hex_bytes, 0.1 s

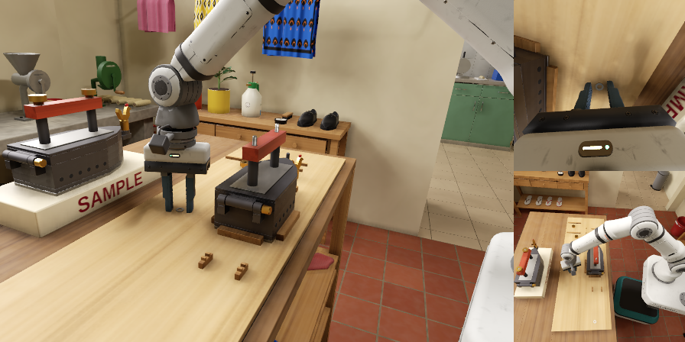R -134 295 599, 0 100 0, -100 0 2, 29. Camera 1139, 2 34 94, 100 -5 0

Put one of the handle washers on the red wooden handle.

7FF802804800800800E2D
